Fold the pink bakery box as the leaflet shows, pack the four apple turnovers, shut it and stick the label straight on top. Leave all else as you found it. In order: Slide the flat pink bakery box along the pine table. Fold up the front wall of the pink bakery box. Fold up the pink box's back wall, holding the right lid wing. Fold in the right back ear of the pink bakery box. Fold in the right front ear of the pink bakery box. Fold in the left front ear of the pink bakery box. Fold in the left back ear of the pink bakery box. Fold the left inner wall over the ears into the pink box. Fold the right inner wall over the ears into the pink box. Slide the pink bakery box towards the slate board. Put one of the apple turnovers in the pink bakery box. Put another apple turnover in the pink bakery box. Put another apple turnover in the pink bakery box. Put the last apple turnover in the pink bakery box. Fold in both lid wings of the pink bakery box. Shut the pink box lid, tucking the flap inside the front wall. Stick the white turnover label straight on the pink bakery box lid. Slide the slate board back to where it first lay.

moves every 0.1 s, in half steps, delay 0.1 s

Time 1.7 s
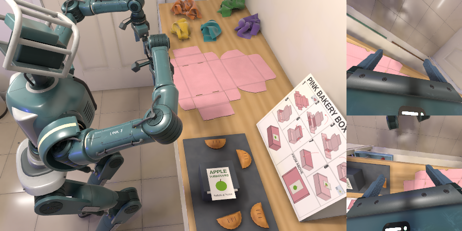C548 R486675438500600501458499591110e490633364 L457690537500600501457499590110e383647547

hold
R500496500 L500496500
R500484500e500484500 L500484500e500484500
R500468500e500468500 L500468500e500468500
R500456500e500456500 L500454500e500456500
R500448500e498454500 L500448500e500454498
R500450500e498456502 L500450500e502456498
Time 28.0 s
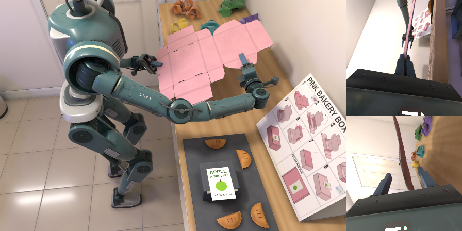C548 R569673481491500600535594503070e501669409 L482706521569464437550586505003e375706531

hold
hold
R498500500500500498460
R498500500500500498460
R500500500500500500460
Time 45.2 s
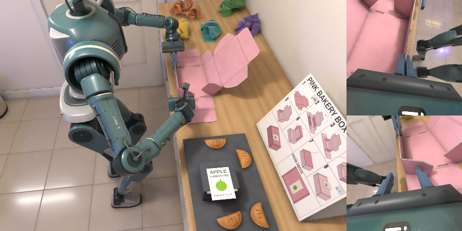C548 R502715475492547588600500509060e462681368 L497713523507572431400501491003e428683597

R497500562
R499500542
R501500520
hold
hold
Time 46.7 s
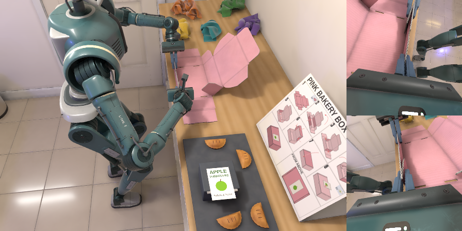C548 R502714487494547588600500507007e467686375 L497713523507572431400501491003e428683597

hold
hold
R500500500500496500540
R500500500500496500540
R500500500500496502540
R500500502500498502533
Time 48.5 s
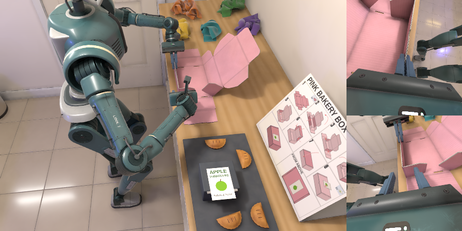C548 R505705472490550586599497514050e464677366 L497713522508572431400501491003e428683597

R538466468468438462500 L499516457502500502500
R539470476463428455500 L499516469
R540476482460426450500
R537480488458424450500
R538482490457426452500
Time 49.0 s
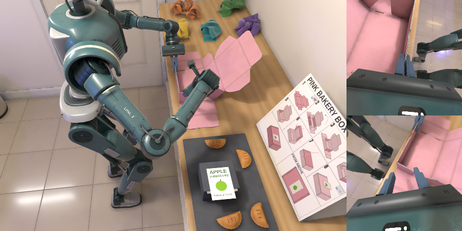C548 R514697465473580554569477569050e482671376 L498713515508572431401502490003e431686594

R542482493460426450500
R545482498461428453500e560444563
R548484502463432455500e552434554
R553488511468442462500e544430550
R555496522480462476500e532448548
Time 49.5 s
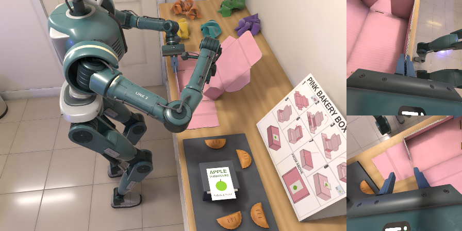C548 R525692465491599508504493600050e499658393 L498713515508572431401502490003e431686594

R553504533490482488500e524474551
R541512546497494495500e519492554
R527516545
R513510529
hold
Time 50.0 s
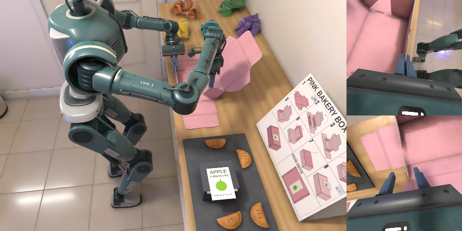C548 R536694474499600500491500600050e506651406 L498713515508572431401502490003e431686594

hold
hold
hold
R502522500500500500486
R502542502
R502552502
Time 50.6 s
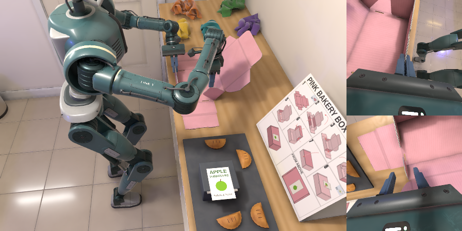C548 R536695474499600500491500600044e506652407 L498713515508572431401502490003e431686594

R504550503
R502552502
R502552502
R502552502
R502548502500500502500
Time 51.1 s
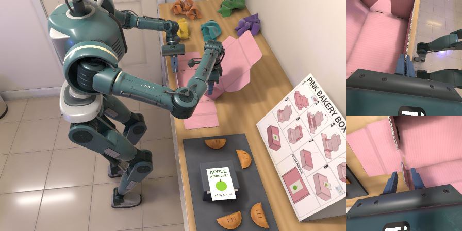C548 R536709475499600500491500600036e504658408 L498713515508572431401502490003e431686594

R502530502
R502512500
hold
hold
R500500500500500500464
hold
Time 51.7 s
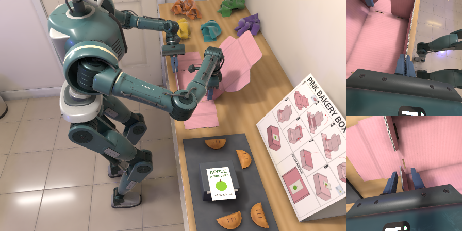C548 R536715475498600500491500600036e504661409 L498713515508572431401502490003e431686594

hold
hold
hold
hold
hold
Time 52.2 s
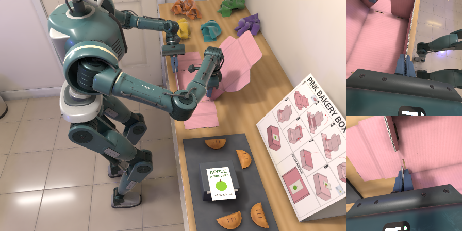C548 R536715475498600500491500600003e504661409 L498713515508572431401502490003e431686594

hold
R502502500500500498500
R500502500501500496500
R498504500502500488500
R496508499502500476500
R492512499504500466500
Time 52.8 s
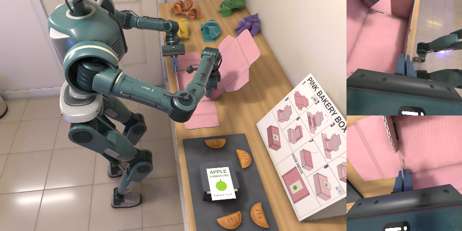C548 R535716475505600500491500600002e503662407 L498713515508572431401502490003e431686594

R490514498505500460500
R490514498505500460500e489506472
R492514501504500464500
R494514501503500468500
R494514501503500468500
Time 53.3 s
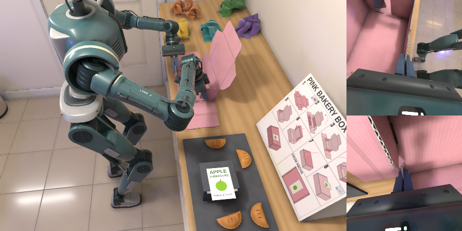C548 R533719475539592503491500600002e500664400 L498713515508572431401502490003e431686594

R494514501503500468500
R494516501503500468500
R494512501502500476500
R496508501502498490500
hold
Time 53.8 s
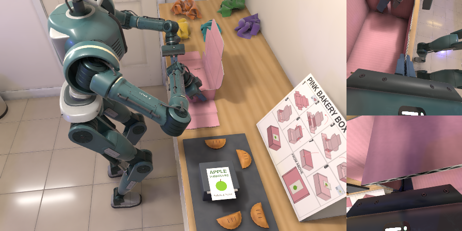C548 R532720475560580504492500600002e498668398 L498713515509572431401502490003e431686594

R498512502501498494500
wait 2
L498516498501502504540
L498516498501502504540
L501508496500502502540
L500500500500500500540
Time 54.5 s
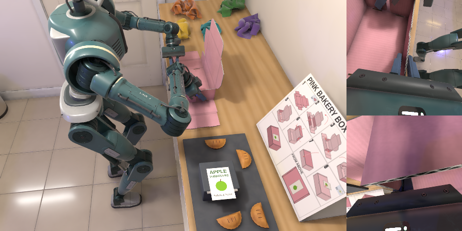C548 R532720475560580505491500600002e498669398 L497715515507572431400500491021e431687594

L502498500500500500535
R498512498
L502500500
hold
hold
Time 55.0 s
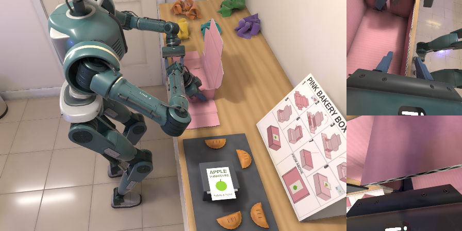C548 R532720475560580505491500600002e498669398 L498715515507572431400501491060e431687594

hold
L500500502
L499496504
L500476522
L499444551
L494424572
R498512498503502494500 L481422574
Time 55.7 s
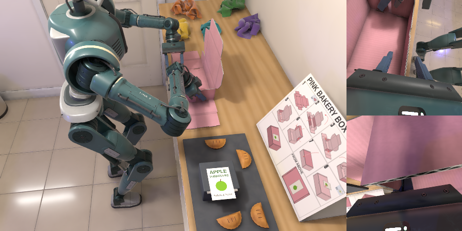C548 R532720475560580505491500600002e498668398 L497709520507572431400501490060e430683597

R499512496507502495500 L466428569496500501500
R499514496513500496500 L450434565490502500500
R499516496517500497500 L444446553488502500500
R499516496521502495500 L447460540488502500500
R499516496519502495500 L461474524
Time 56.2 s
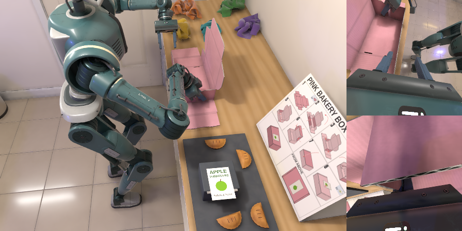C548 R532720475559580511491493599002e496669395 L487691538507569428400500491060e417668608

L484488511496500499500
L498498502498500500500
hold
R498516498
hold
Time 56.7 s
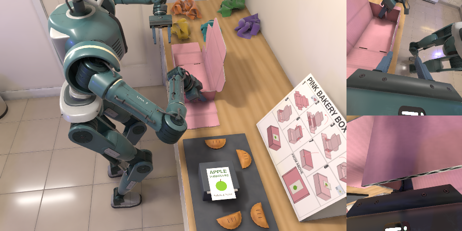C548 R532720474558579517491485598002e494669391 L482688541507566425400500491060e410662611

L502510500
R498516500 L502554502
Re496506499 L506596501
L518582501498500500500
L535540500496500499500
L552514495492500499500
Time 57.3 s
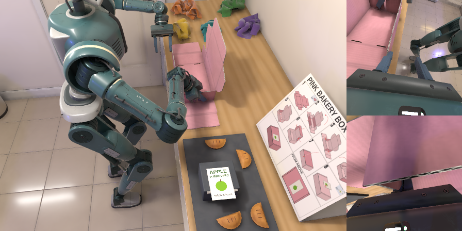C548 R532720474558579517491485598002e494668391 L484702541507565424400500491060e410668609

L560508484490500500500
L556508469492500501500
L544508457
L526510446
L510510441
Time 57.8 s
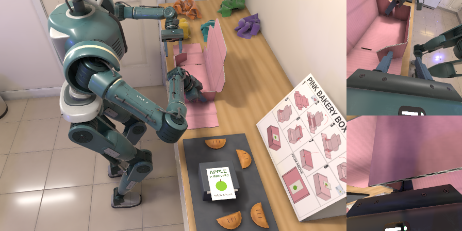C548 R532721474558580516492486599002e495668391 L497704535506560420400500492060e422679602

L506510440
L508508442
L507506461
hold
hold
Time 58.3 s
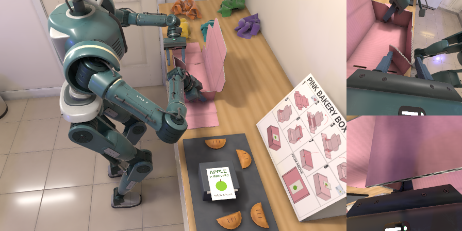C548 R532721474558579518491485598002e494668391 L499706521507560421400500492060e428684597

hold
hold
L500500500500500500460
L500500500500500500460
L500500500500500500460
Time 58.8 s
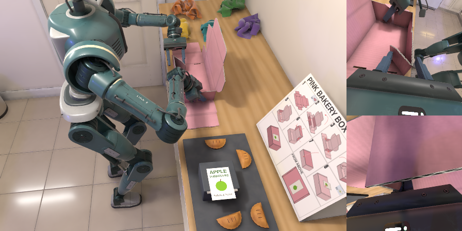C548 R532721474558579518491485598002e494668391 L499706521507560421400500491059e428684597

L500500500500500500460
L500500500500500500460
hold
hold
L502502500
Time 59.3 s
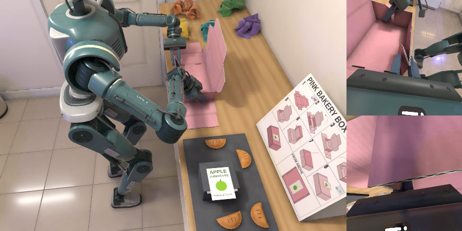C548 R532721474559579517492485599002e494668391 L499706521507560421400500491014e428684597

hold
hold
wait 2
L502502498500502502540
L502502498500502502540
L500502498500502502540
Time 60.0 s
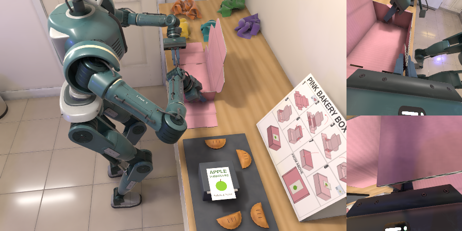C548 R532721474559579517492485598002e494668391 L499706521508560421400501491010e427684597

L500500500500500500540
L500500500500500500532
hold
hold
hold
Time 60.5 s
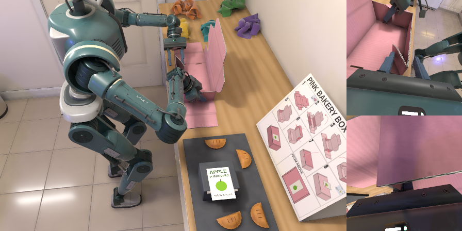C548 R532721474559579517491485598002e494668391 L499706521507560420400500491055e428684597

hold
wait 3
L499488518
L494464548
L502448571
L521446579
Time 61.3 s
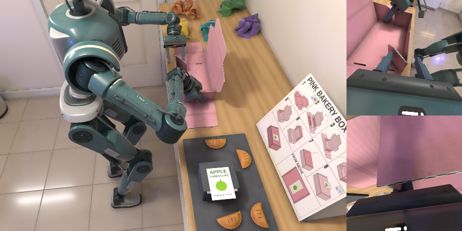C548 R532721474559579517491485598002e494668391 L499703526507560420400500491060e426682599

L552454578
L576464576
L598476570
L610490559502500500500
L613502550504500501500
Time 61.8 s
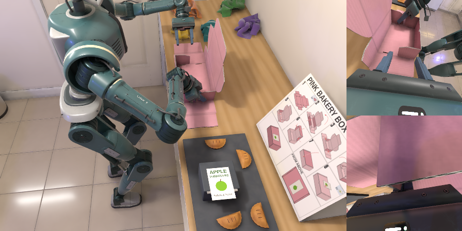C548 R532721474559579517491485598002e494668391 L513692545507560420400500491060e436676599

L612508546506500499500
L609510541508500499500
L594514530510498500500
L579522512510498500500
L557544473
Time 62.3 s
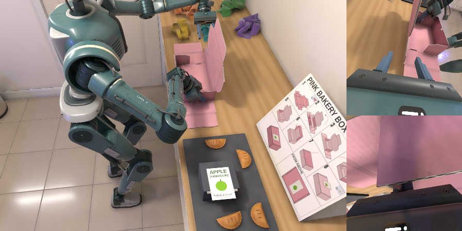C548 R532721474559579517491485598002e494668391 L540692557506563423400500492060e463666586

L535560437
L505554438500500500500
L477530459498500500500
L453514476492498499500
L444508470486500500500
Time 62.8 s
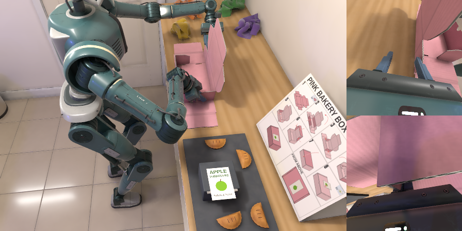C548 R532721474559579517491485598002e494668391 L546702546506565424400500492060e468669579

L453510457482500499500e447544523
L466510448478500498500
L485512445472500499500
L498512439468500499500
L505512438476500498500
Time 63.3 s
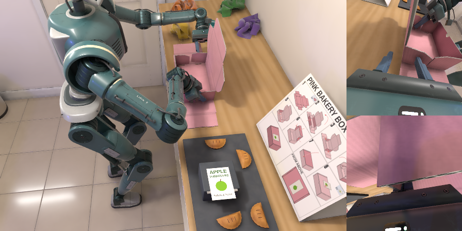C548 R532721474559579517491485598002e494668391 L536705536508550414400500491060e456681583

L504510442486500498500
L502504462494500499500
hold
hold
hold
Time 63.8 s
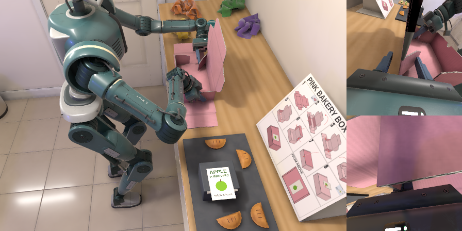C548 R532721474559579518491485598002e494668391 L536706524508539408400500492060e457686577

hold
L502502500
hold
L502502500
L502502500
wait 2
L502502500500500500460
L502502500500500500460
L500500500500500500460
L500500500500500500460
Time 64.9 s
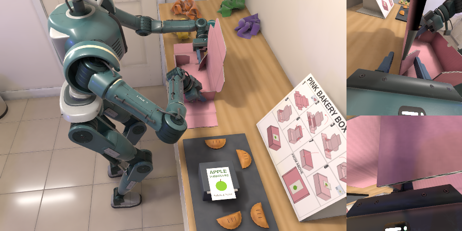C548 R532721474559579517491485598002e494668391 L537707525508539408400500492050e457685577

L502500500500500500460
hold
hold
L500502500
hold
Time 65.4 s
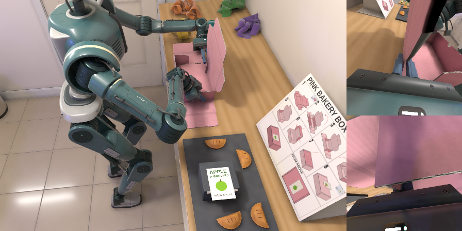C548 R531721475559579518491485598002e494668391 L537706525508539408400500492009e457685577

hold
hold
hold
L501502496501498496540
L501504496501498496540
L500504498501498496540
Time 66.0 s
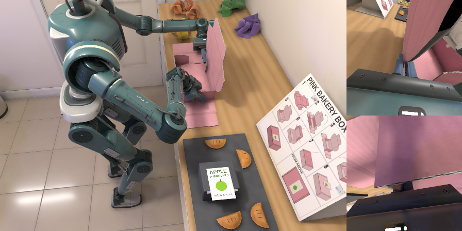C548 R531721475559579518490485598002e494668391 L537706525506539408400498492008e458685577

L502502500500498498540
L502500500500498498534
hold
hold
hold
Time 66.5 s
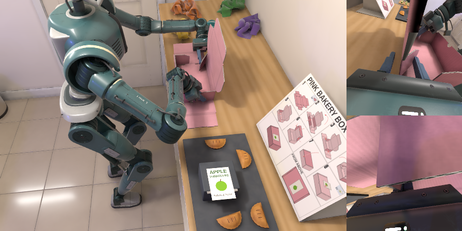C548 R531721474559579518491485598002e494668391 L536706524508539408400500491053e457686577

hold
hold
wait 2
L501492529
L499474575
L489454602504500501500
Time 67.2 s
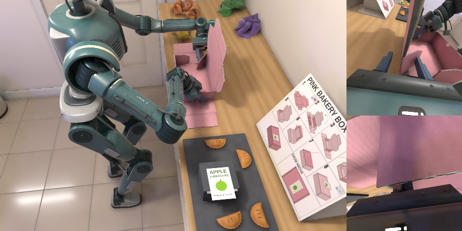C548 R531721474559579518491485598002e494668391 L536705528508539408400500491060e456685578

L473442597508500501500
L455432571524502502500
L436428544546502504500
L425430522558502506500
L432444507554500505500
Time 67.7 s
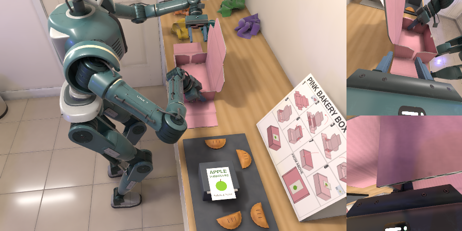C548 R531721474559579518491485598002e494668391 L525689547507560420400501492060e449676592

L447458499542500505500
L470478497524500504500
hold
hold
hold
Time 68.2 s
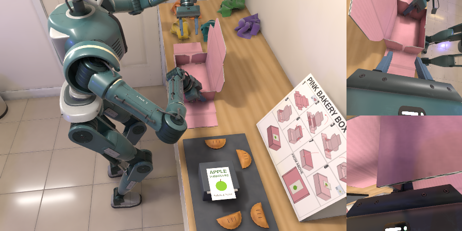C548 R531721474559579518491485598002e494668391 L516681548506578438400500491060e445668599

hold
hold
hold
L502500498
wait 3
L481524554498496500510
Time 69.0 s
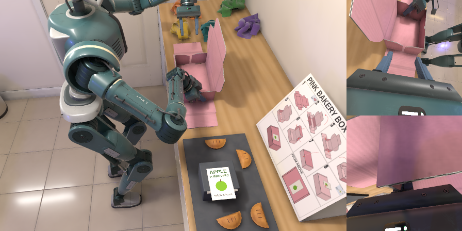C548 R531721474559579518491485598002e494668391 L516681547506578438400500491060e446668599

L460548603498494500500e416492542
R500512500 L451564621498492500500
R500510500 L458566600498492500500
L467574575
L477578553500496500500
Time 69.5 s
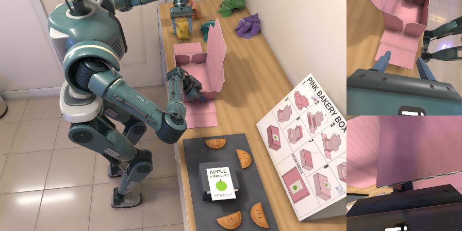C548 R531721474559579517491485598002e494668391 L508693568509577436401500486070e429667607

L487590530
L496596511
R500508500 L501582494
L501560484
L502534466
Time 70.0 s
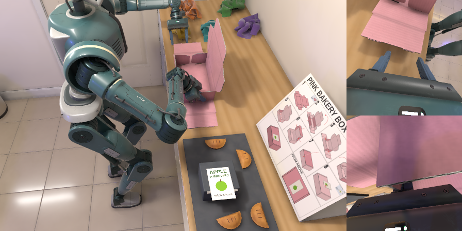C548 R531721474559579517491485598002e494668391 L505715575510576436401500484070e424672606

L504510454502502498500
R500508500495502495500 L506476466505510493500
R500508502489502494500 L504448487507522483500
R500508502487500494500 L505448497508532475500
R502508502485500493500 L507462493509538471500
